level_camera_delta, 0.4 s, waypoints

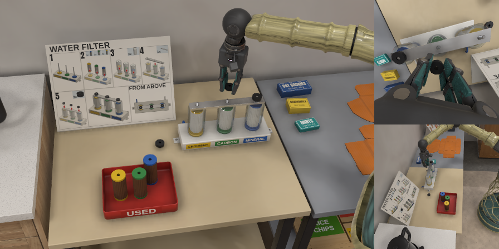R 161 930 1151, 0 100 1, -93 -1 36, 27. Camera 1132, 2 70 72, 100 -2 0

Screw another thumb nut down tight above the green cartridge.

R500498482499491500490
